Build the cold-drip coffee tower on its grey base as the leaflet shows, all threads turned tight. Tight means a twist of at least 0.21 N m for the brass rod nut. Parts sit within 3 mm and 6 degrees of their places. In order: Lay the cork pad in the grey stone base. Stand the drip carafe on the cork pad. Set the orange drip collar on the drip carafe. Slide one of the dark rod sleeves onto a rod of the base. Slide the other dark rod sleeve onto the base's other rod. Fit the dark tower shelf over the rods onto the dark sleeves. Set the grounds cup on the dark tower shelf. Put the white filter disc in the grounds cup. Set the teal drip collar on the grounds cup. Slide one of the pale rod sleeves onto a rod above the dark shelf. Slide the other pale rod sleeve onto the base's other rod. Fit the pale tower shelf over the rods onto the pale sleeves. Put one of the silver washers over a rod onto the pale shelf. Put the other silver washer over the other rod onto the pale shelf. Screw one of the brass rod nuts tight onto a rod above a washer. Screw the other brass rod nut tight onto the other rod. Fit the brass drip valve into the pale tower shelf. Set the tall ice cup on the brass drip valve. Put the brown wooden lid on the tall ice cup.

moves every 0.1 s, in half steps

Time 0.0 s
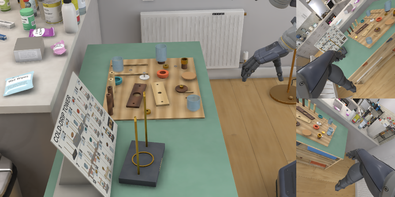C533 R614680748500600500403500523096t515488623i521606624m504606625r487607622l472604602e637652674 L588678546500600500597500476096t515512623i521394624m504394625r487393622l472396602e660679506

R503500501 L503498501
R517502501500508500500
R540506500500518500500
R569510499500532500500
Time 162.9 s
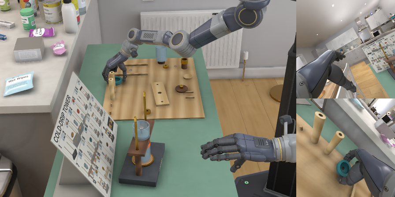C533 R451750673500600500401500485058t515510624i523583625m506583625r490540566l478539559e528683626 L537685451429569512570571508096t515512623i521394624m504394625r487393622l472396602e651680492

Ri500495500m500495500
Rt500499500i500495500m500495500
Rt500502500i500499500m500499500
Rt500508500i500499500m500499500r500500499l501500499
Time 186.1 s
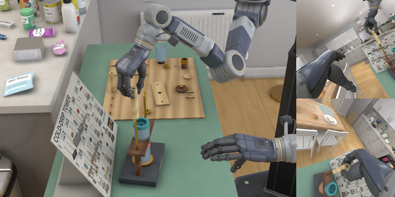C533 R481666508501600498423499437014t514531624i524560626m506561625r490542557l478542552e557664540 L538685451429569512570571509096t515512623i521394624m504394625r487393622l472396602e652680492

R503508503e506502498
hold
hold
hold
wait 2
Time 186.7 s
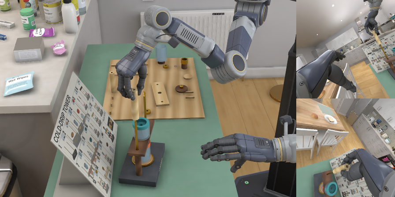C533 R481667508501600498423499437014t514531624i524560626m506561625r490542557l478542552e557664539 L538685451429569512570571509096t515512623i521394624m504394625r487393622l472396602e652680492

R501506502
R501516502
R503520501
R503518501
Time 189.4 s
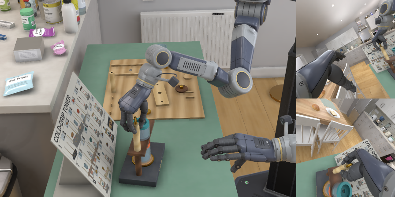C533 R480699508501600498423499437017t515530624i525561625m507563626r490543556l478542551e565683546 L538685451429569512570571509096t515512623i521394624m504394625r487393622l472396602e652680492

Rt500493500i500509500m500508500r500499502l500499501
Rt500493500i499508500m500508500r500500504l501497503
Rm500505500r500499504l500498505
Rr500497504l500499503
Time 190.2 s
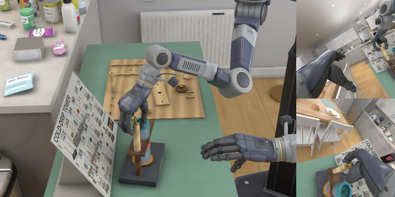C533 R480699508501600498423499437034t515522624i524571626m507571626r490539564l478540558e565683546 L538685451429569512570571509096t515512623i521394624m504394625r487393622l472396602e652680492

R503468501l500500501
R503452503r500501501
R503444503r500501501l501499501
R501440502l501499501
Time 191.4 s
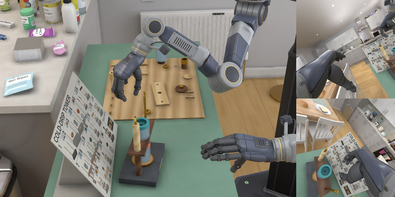C533 R474684536500600499417499445034t515522624i524571626m507571626r490540566l479539559e556678547 L538685451429569512570571509096t515512623i521394624m504394625r487393622l472396602e652680492

R480524605500512500500
R480524605500510500500
R480524605500510500500e472510525
R480524605502512499500e471506528
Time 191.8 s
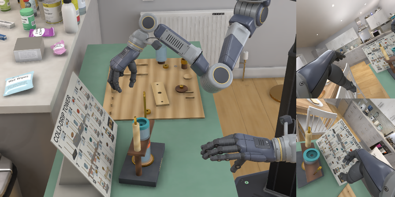C533 R470690559500600498412499452034t515522624i524571626m507571626r490540566l479539559e550682553 L537685451429569512570571509096t515512623i521394624m504394625r487393622l472396602e652680492

R480522603502512499500e468508533
R480522603501510502500e467508535
R480524605501510502500e467506535
R480524605500510500500
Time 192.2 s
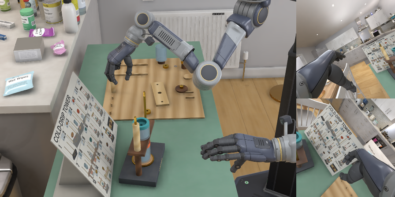C533 R464695581500600499409499460034t515522624i524571626m507571626r490540566l479539559e542683561 L537685451429569512570571509096t515512623i521394624m504394625r487393622l472396602e652680492

R480524605502512499500
R480524605502512499500
R482524602500510500500
R482522602501510502500
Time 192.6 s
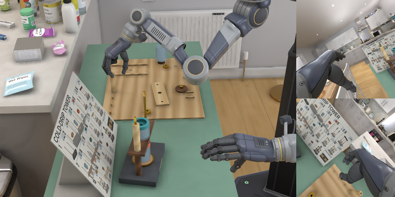C533 R460701604501600499406500467034t515522624i524571626m507571626r490540566l479539559e534683572 L537685451429569512570571508096t515512623i521394624m504394625r487393622l472396602e652680492

R480520603501512502500
R480522605501512502500e468488552
R482522604501510502500
R482522602503510501500
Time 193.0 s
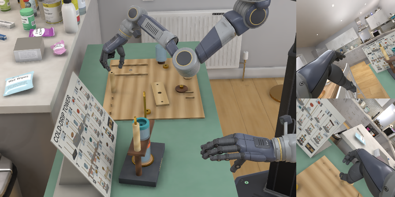C533 R455707627500600499403500475034t515522624i524571626m507571626r490540566l479539559e526681584 L537685451429569512570571508096t515512623i521394624m504394625r487393622l472396602e652680492

R480522603502512499500
R482528596500512500500
R486538584501510502500
R491546559
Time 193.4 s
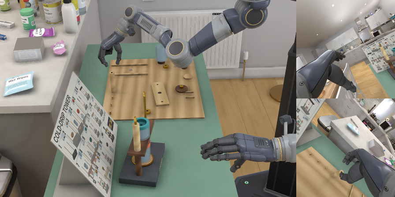C533 R450714648501600500401500483034t515522624i524571626m507571626r490540566l479539559e522679599 L537685451429569512570571508096t515512623i521394624m504394625r487393622l472396602e652680492

R497548530501502502500
R499536511
R501514502
hold
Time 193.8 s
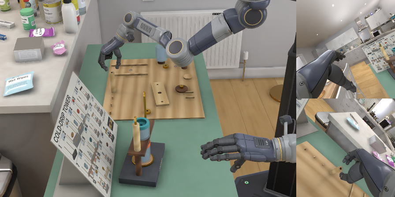C533 R449721652500600500401500484034t515522624i524571626m507571626r490540566l479539559e523681603 L537685451429569512570571509096t515512623i521394624m504394625r487393622l472396602e652680492

R504498499
hold
hold
R504508499
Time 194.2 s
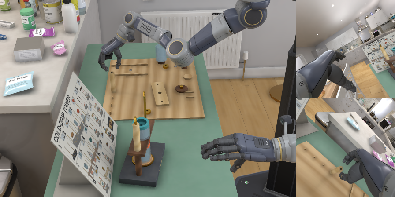C533 R449722652500600500401500484034t515522624i524571626m507571626r490540566l479539559e523681602 L537685451429569512570571508096t515512623i521394624m504394625r487393622l472396602e652680492

R504520499
R504532499e505506494
R503538501
R502534499
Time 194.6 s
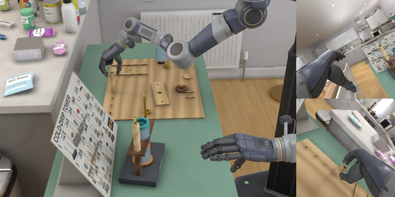C533 R449729652500600500401500484034t515522624i524571626m507571626r490540566l479539559e524683602 L537685451429569512570571509096t515512623i521394624m504394625r487393622l472396602e652680492

R503524501
R503512501
hold
hold
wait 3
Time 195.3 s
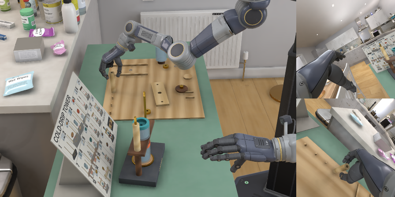C533 R449732652500600500401500484034t515522624i524571626m507571626r490540566l479539559e525684603 L537685451429569512570571509096t515512623i521394624m504394625r487393622l472396602e652680492

Rt500505500i500495500m500495500
R502496499t500506500i500494500m500494500
Ri500494500m500494500
Rt500505500i500494500m500494500
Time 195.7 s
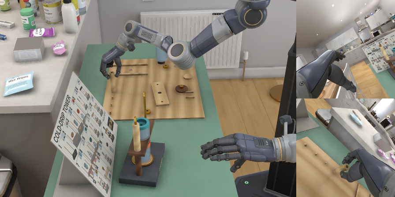C533 R449732652500600500401500484022t515528624i524565626m507565626r490540566l479539559e525684602 L537685451429569512570571508096t515512623i521394624m504394625r487393622l472396602e652680492

Rt500505500i500494500m500494500
Ri500494500m500494500
Rt500499500m500494500
Rt501505499i499498499m499498499
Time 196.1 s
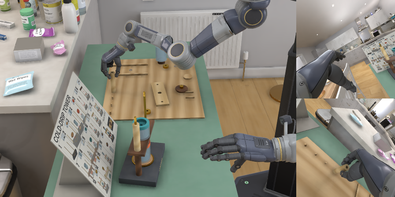C533 R449732652500600500401500484016t515528625i524559626m507559626r490540566l479539559e525684602 L537685451429569512570571508096t515512623i521394624m504394625r487393622l472396602e652680492

Rt501511497i499497498m499498498r500500498l500500498
Rt501516495i499496498m499497497r500500497
Rt501513496l501500497
Ri499493498m500493497r500500497
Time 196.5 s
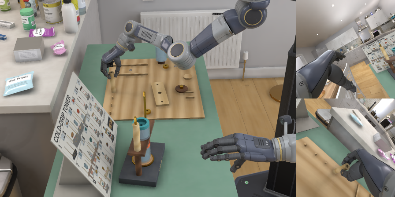C533 R449732652500600500401500484013t515532624i524560625m506561625r490540563l479539557e525684602 L537685451429569512570571508096t515512623i521394624m504394625r487393622l472396602e652680492

Rt500510497r500500497l501501498
Rl500500498
Rr500500497l500500498
hold
Rm500494498r499500497l500501498
hold
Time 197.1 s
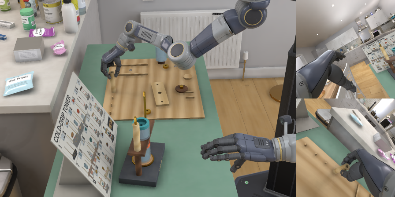C533 R449732652500600500401500484013t515532624i524559625m506560625r490540558l479540553e525684602 L537685451429569512570571508096t515512623i521394624m504394625r487393622l472396602e652680492

hold
Rr500501499l500501498
hold
R502496499
R502492499t499511497r500501499
R503484501
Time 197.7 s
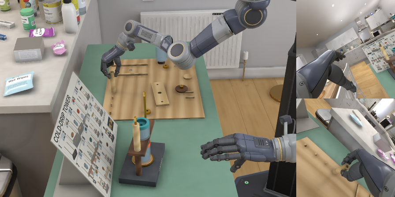C533 R449731652500600500401500484013t515532624i524559625m506560626r490541557l478541551e525684602 L537685451429569512570571508096t515512623i521394624m504394625r487393622l472396602e652680492

R503476501
R503466501r500502499l500501500
R504460501
R504460501
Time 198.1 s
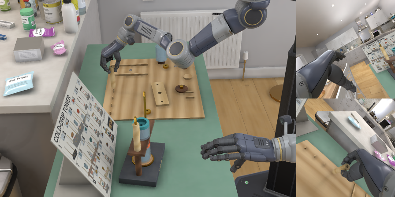C533 R449724652500600500401500484013t514532624i524559625m506560626r490543556l478542551e524682602 L537685451429569512570571508096t515512623i521394624m504394625r487393622l472396602e652680492

R502464499
R502476499
hold
R503498501
hold
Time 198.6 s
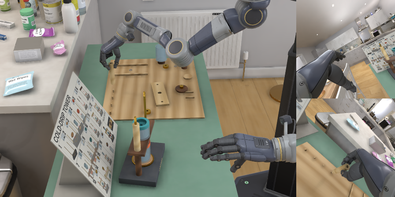C533 R449720652500600500401500484013t514532624i524559625m506560626r490543556l478542551e523680602 L537685451429569512570571509096t515512623i521394624m504394625r487393622l472396602e652680492

R504496499
R509486482500498500500t501509498i498495499m500495498
R517474461500496500500i499496499
R525462438500492500500t501508498
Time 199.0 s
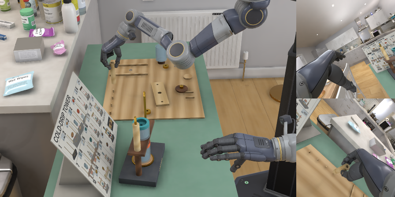C533 R451716646500600500402500482014t515531624i524559626m506560626r490543556l478542551e523681598 L537685451429569512570571508096t515512623i521394624m504394625r487393622l472396602e652680492

R531452423500488500500e511502440
R533446417500488500500
R534446414500488500500t500508498r500500501
R534446414499488498500m500496498l501499501
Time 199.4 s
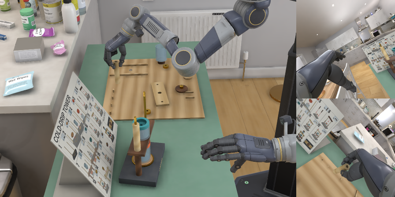C533 R458705627499600501404499473014t515531624i524559626m506560626r490543556l478542551e527682585 L537685451429569512570571509096t515512623i521394624m504394625r487393622l472396602e652680492

R533446417499488498500
R533444417497486499500
R534446414497486499500t500507498
R534446414499488498500e518486450
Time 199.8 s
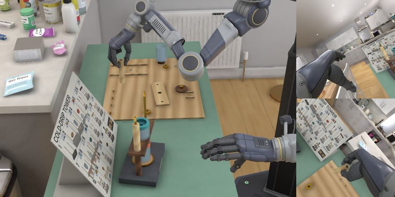C533 R465694608500600500407500464014t515531624i524559625m506560625r490543557l479541552e531682575 L537685451429569512570571508096t515512623i521394624m504394625r487393622l472396602e652680492

R534446414499488498500e518482450
R534444414500488500500e519482454
R533444417500488500500
R533446417499488498500
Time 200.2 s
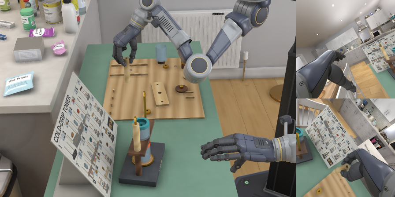C533 R471682589500600500410500456014t515531624i524559625m506560625r490543557l479541552e535678565 L537685451429569512570571509096t515512623i521394624m504394625r487393622l472396602e652680492

R533446417497488499500
R535446416498488501500
R535446416500488500500e526472454
R532446415500488500500e532452442
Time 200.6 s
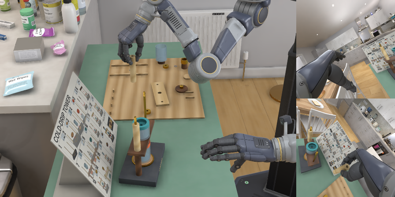C533 R478671571500600500415500448014t515531624i524559625m506560625r490543557l479541552e540673556 L537685451429569512570571509096t515512623i521394624m504394625r487393622l472396602e652680492

R532446415499486498500e543434430
R535446416499486498500e555424428
R535448418500488500500e564426436
R531464425500490500500e567440448
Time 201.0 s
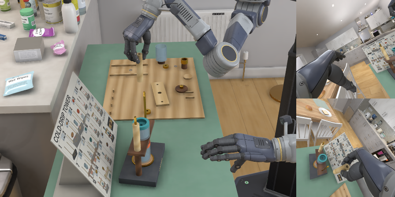C533 R485660552500600500420500440014t515531624i524559625m506560625r490543557l479541552e551658541 L537685451429569512570571508096t515512623i521394624m504394625r487393622l472396602e652680492

R527484437500490500500e560456463
R515508462e545482478
R506526486e530504489
R502522499
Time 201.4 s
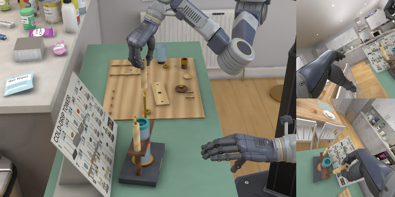C533 R488662544501600500422500437014t515531624i524559625m506560625r490543557l479541552e561652535 L538685451429569512570571509096t515512623i521394624m504394625r487393622l472396602e652680492

hold
hold
hold
hold
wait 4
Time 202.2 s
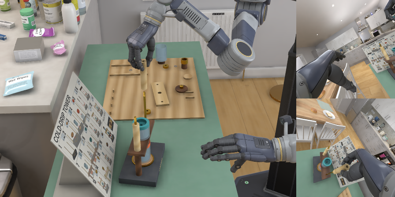C533 R488663545501600500422500437014t515531624i524559625m506560625r490543557l479541552e562653535 L538685451429569512570571509096t515512623i521394624m504394625r487393622l472396602e652680492

R503504501498500501500
R503510501
R501512502497500499500
R501510502
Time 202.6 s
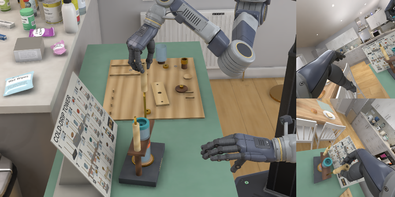C533 R488665544501600498422500437014t515531624i524559625m506560625r490543557l479541552e562654535 L538685451429569512570571509096t515512623i521394624m504394625r487393622l472396602e652680492

R501508504498500501500
R503508503
R503508501
R503508501
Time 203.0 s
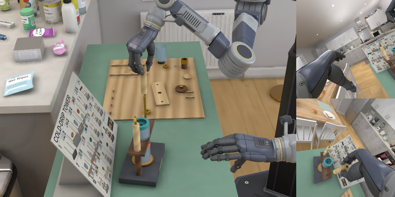C533 R487667545501600498422499437014t515531624i524559625m506560625r490543557l479541552e562656535 L538685451429569512570571509096t515512623i521394624m504394625r487393622l472396602e652680492

R503504501
hold
hold
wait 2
R503508501
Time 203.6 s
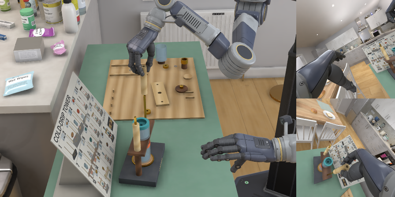C533 R488668544501600498422499437014t515531624i524559625m506560625r490543557l479541552e563656535 L538685451429569512570571509096t515512623i521394624m504394625r487393622l472396602e652680492

R503516501
R503518503
R503516503
R503510501
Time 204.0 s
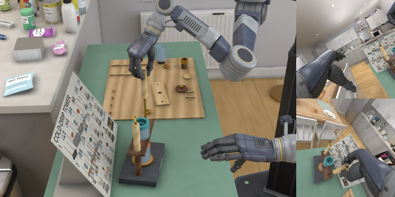C533 R488672545501600498422499437014t515531624i524559625m506560625r490543557l479541552e564659536 L538685451429569512570571509096t515512623i521394624m504394625r487393622l472396602e652680492

hold
hold
hold
R501516502t500512497i498494498m500495498r500499501l500500501
R501536502t501517495i498491497m500492497r499499500e513520500
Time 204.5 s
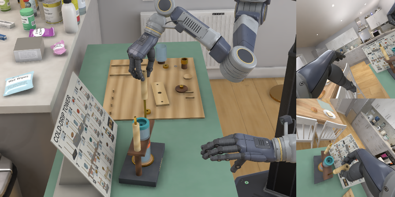C533 R488674545501600498422499437014t514531624i524559625m506560625r490543557l479541552e564660536 L538685451429569512570571509096t515512623i521394624m504394625r487393622l472396602e652680492

R503550501t501518495r499500499l500500499e517526501
R503556501
R503556501
R503556501m500491496
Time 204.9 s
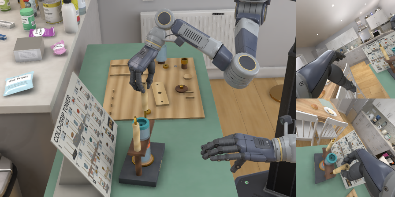C533 R488686544501600498422499437013t514532624i524559625m506560626r490543556l478541551e568667537 L538685451429569512570571509096t515512623i521394624m504394625r487393622l472396602e652680492

R503556501
R503554503
R503540501e514516504
R503522501e509506501
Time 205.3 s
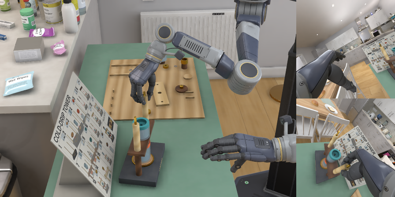C533 R488697545501600498422499437013t514532624i524559625m506560626r490543556l478541551e571673538 L538685451429569512570571508096t515512623i521394624m504394625r487393622l472396602e652680492

R503512501
R503510501
R501506502
hold
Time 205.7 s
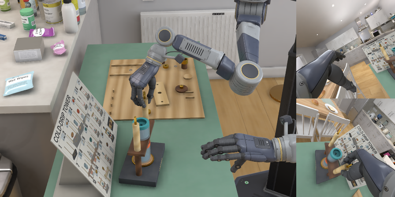C533 R488699545501600498422499437013t514532624i524559625m506560625r490543556l478541551e572674539 L538685451429569512570571509096t515512623i521394624m504394625r487393622l472396602e652680492

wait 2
Rt501509497i499495498m500496498
Rt500501500i500499500m500499500
Rt500499500i500502500m500502500
Rt500498500i500503500m500503500
Rt500497500i500504500m500504500
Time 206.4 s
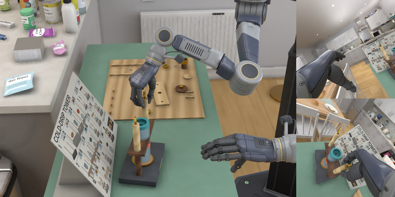C533 R488700545501600498422499437018t514529625i524561626m506563626r490543556l478541551e572674539 L538685451429569512570571509096t515512623i521394624m504394625r487393622l472396602e652680492

Rt500493500i500509500m500508500r500499502l500499501
Rt501486500i499516500m500514500r500499504l501497503
R503498501t501479500i499522500m500519500l501498505
Rt501480500i499520500m500520500r500499506
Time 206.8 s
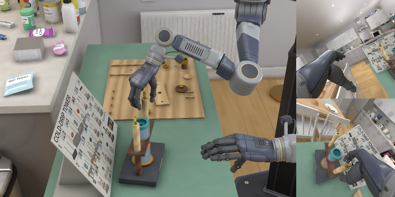C533 R488700545501600498422499437054t515512625i524582626m507581626r490541560l479539555e572674539 L538685451429569512570571508096t515512623i521394624m504394625r487393622l472396602e652680492

hold
Rr500499505l500500502
Rr500500502
R503488501r500500502l500500502
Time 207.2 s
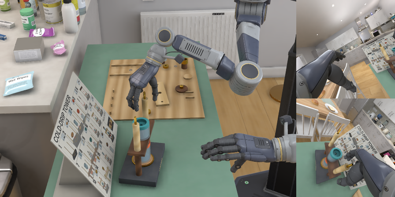C533 R488699545501600498422499437072t515503625i523590626m507590626r490540565l478539557e572674539 L538685451429569512570571509096t515512623i521394624m504394625r487393622l472396602e652680492

R503468501
R503452501l501500502
R501444502t500501500
R503440501
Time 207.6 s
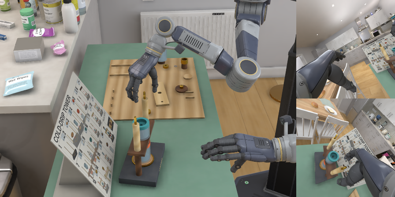C533 R488689545501600498422499437072t515503625i523590626m507590626r490540566l479539559e569670538 L538685451429569512570571509096t515512623i521394624m504394625r487393622l472396602e652680492

R503438501e482460491
R504456520500502500500
R510486551500508500500
R514518579500514500500
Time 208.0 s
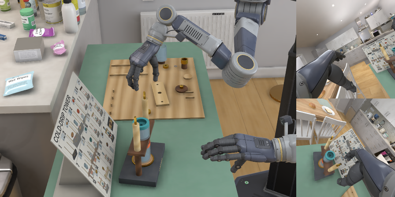C533 R489683552500600498420499441072t515503625i523590626m507590626r490540566l479539559e566665537 L538685451429569512570571509096t515512623i521394624m504394625r487393622l472396602e652680492

R516542591500514500500
R515552594500514500500e486530517
R515554594500516500500e486528517
R516554593502516499500e485532519
